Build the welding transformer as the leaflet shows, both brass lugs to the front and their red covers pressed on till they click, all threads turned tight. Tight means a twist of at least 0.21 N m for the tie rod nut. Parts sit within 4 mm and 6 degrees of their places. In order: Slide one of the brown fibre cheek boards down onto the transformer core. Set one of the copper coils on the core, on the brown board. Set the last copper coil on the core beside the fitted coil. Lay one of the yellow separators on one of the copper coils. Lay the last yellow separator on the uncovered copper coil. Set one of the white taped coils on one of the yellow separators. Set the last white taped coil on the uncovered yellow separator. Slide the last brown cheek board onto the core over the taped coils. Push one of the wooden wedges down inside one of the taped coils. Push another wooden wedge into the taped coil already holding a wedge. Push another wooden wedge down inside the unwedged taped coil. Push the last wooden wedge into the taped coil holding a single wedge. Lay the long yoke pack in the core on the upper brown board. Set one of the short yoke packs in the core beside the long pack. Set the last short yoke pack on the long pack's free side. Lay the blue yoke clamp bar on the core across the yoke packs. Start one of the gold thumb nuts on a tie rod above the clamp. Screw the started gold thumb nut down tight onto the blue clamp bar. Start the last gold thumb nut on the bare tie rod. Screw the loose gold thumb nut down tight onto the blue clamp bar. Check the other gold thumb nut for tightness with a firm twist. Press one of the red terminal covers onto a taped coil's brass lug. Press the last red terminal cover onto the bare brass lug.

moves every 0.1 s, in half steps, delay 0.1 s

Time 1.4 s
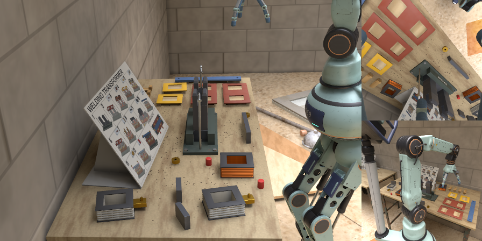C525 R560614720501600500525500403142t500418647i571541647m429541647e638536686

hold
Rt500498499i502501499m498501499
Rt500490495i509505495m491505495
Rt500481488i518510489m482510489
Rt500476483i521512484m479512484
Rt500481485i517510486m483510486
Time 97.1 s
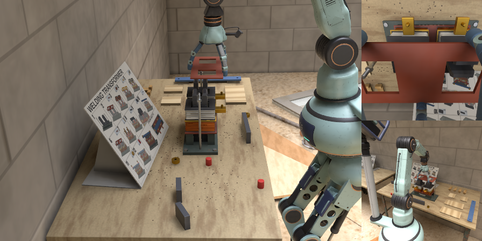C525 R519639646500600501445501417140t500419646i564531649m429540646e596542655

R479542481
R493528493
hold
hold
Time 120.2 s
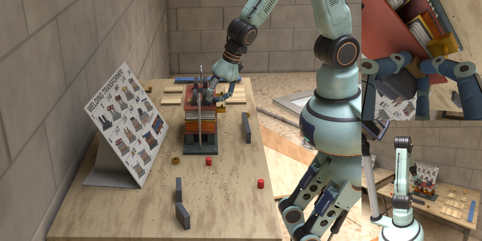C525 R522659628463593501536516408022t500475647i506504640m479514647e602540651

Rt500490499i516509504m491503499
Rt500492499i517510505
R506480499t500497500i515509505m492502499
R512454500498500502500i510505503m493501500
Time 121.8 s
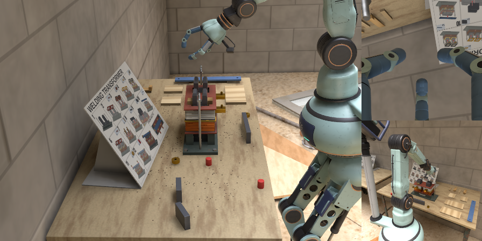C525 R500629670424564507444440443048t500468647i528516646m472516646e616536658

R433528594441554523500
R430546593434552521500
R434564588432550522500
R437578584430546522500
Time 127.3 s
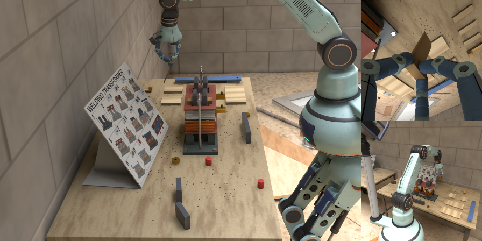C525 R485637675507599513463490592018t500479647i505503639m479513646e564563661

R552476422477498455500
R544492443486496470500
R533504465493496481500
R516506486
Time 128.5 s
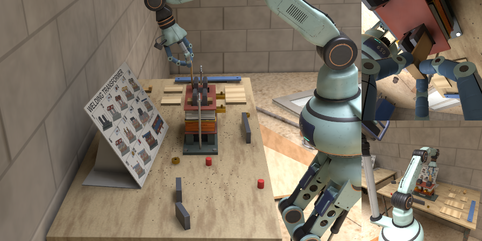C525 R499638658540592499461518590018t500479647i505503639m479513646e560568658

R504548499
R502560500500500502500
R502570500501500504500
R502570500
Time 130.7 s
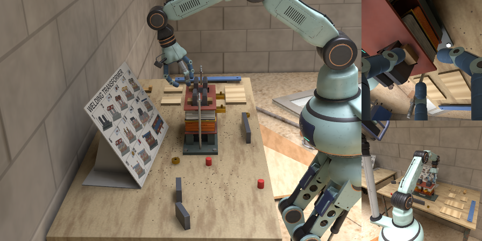C525 R494654666530595502461510592052t500468647i527516646m466518646e559569661

R461516607542488555500
R463518610543478559500
R463522610534472558500
R463526610524472557500
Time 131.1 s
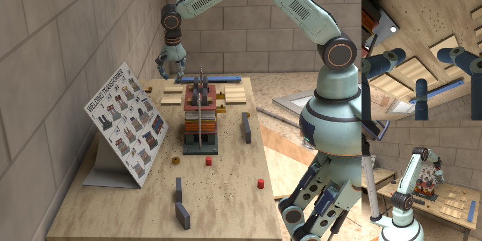C525 R484659690489595531456468584049t500468647i528516646m472516646e569559664

R465530610506482558500
R467536612489494562500
R468540614479504564500
R470542615473506564500
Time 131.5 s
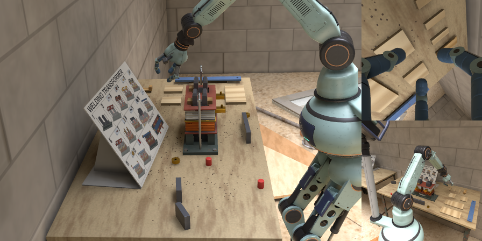C525 R475666714448580529468450580048t500468647i528516646m472516646e569561676

R470542615475498564500
R470544617479490564500
R470548613488484554500
R470554603496480545500
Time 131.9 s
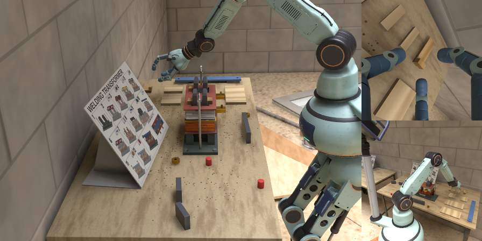C525 R467674738417553514487456589048t500468647i528516646m472516646e563578699

R474554572500484530500
R481550539500492514500
R488532514501496506500
hold
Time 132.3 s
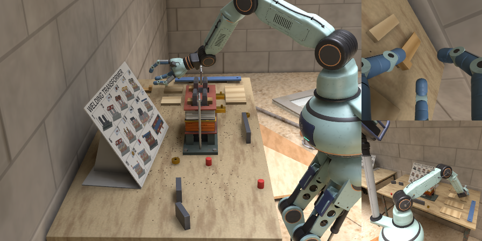C525 R461685751408538505486454588048t500468647i528516646m472516646e560595710

hold
hold
R490514497
R479526495
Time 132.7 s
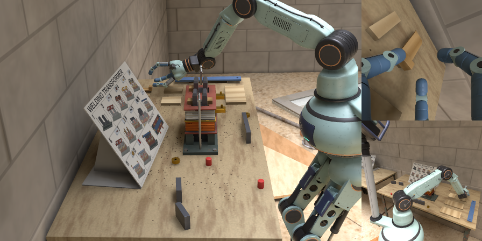C525 R461685751407537505486454587048t500468647i528516646m472516646e559597710

R479534497
R484530498
R492518499
R498506500
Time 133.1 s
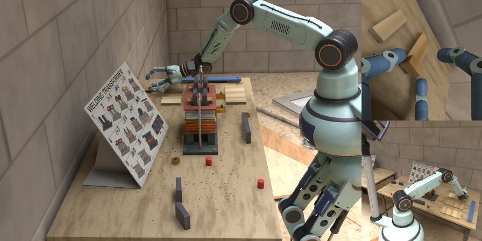C525 R457692751407537505486454588048t500468647i528516646m472516646e557603710

hold
hold
Rt500512500i490494500m509495500
hold
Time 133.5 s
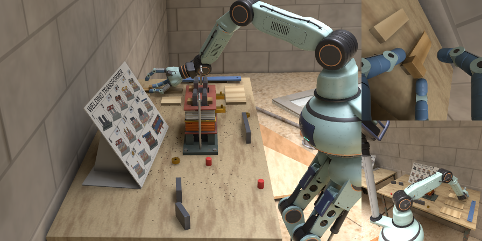C525 R457692751407537505486454587045t500470647i526515647m473515646e557603710

Rt500512500i489494500m510495500
Rt500504500i489494500m501499500
Rt500503498i497499498m504496498
Rt500508496i493496495m510492495
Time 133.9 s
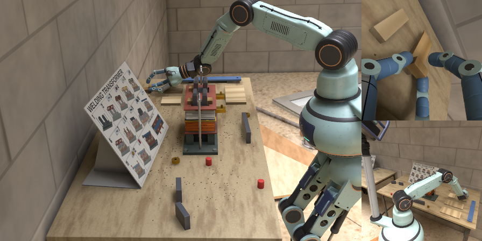C525 R457692751407537505486454587027t500478647i514508647m478514647e557603710

Rt500512494i490494492m517488491
Rt500513494
Rt500514494i493496496m515487492
Ri497498499m512485493
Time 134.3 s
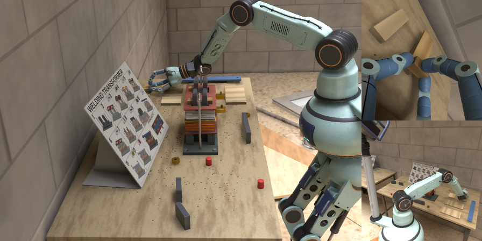C525 R457692751407537505486454587019t500479646i507504640m482515645e557603710

Rm511484493
hold
hold
R502478498i497499499m511483493
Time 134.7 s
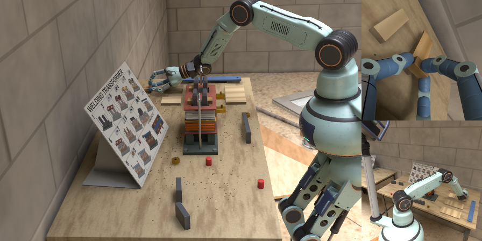C525 R457692751407537505486454587019t500479646i506504641m482515646e557603710

R507454493502502500500
R519428479508502497500
R533414463515504492500i498499498m511482492
R545408449528506484500
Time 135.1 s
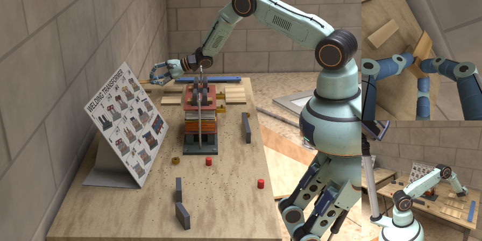C525 R461678747409539509487449585019t500479646i505504641m481514646e560587705

R554410440539506478500
R555414436549498473500
R557416433556490468500i499500500m512482492
R557420435559482463500
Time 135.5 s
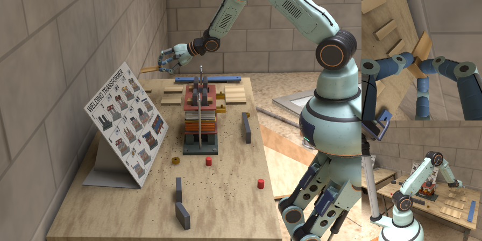C525 R473659734416549524474426562018t500479646i505503640m480513646e572562687

R556424438559474461500
R550432440555466464500
R547436445554462466500
R545438447554458466500
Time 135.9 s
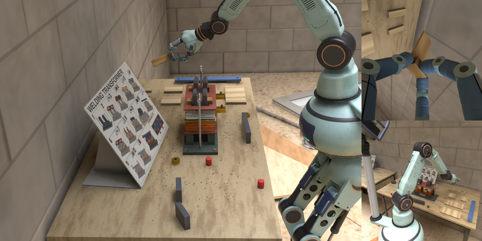C525 R486644721424558529444419517019t500479646i505504640m479513646e588547674

R543440447552458468500i501500500m512482491
R543442445552456468500
R543444445552454468500
R542446443550454471500i498498499m513483491
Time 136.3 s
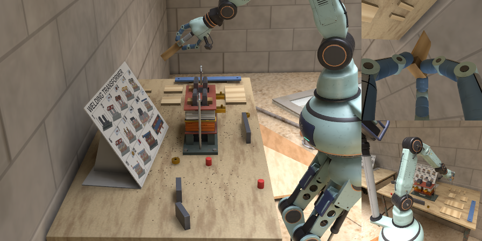C525 R496632710429564528430437466019t500479646i506504640m479513646e604540664

R544450443551452473500
R546454441549450473500
R546456439546448471500i500501500m513482491
R546462437544448471500
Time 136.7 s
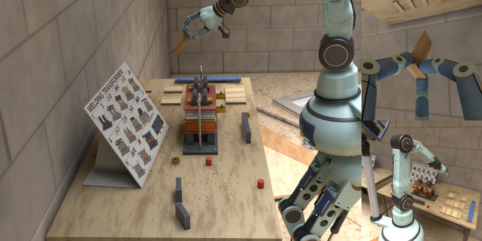C525 R506621697432568527441472424018t500479646i505503640m479513646e620536658

R547466435542446472500
R551472432540444472500
R555480430538444472500i498498499m513483491
R558492425532442471500
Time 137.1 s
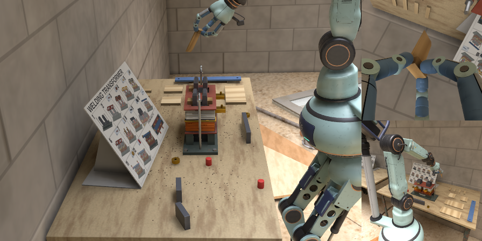C525 R518615683436573522476508403019t500479646i505504640m479513646e636535655

R559504419526440468500i499500500m513482491
R556522411516440467500
R544542413505446467500
R516558431499460468500
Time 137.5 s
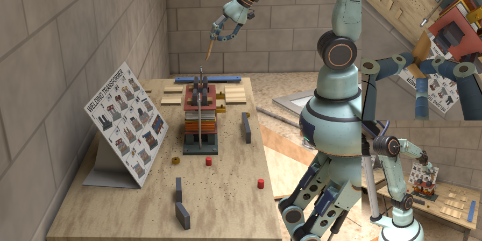C525 R530620665448585508522522405018t500479646i504504640m479513647e644536657

R489568451496472470500
R470560474495486477500
R468546490498494484500
R482524499
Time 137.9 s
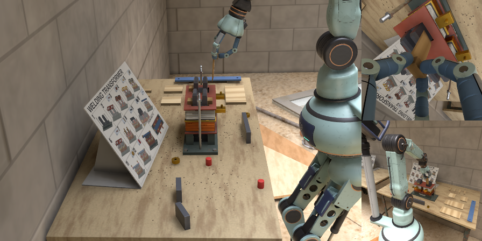C525 R527631658462593500538515409019t500479646i504504640m479513647e631535658

hold
hold
hold
R498500500
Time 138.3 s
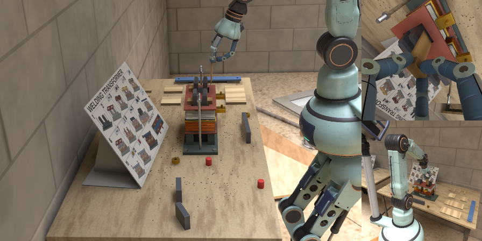C525 R526633658463593500538515409019t500479646i504504640m479513647e626535658

R496500501
hold
hold
hold
R494510499500498500500t500513495
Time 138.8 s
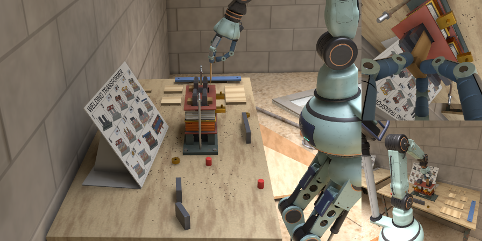C525 R526633658463593500538515409019t500479646i504504640m479513647e625535658

R490520499500496502500
R490528501
R494534501498498500500
R498546500500498498500i499498499m514484491
